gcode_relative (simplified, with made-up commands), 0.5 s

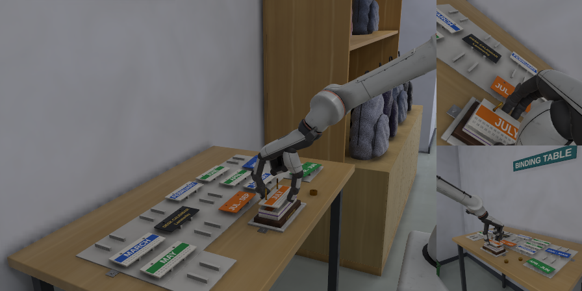R 519 28 64, 0 2 -100, 100 -2 0, 54, tips 22 29 176, 34 104 178, 9 104 177, -14 61 79, -31 59 72. Base. Camera 137 1026 542, 47 -83 -30, -88 -48 -5

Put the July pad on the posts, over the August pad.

G91 G1 X0.3 Y0.0 Z-9.5 A0.0 B0.0 C0.0 S39.2
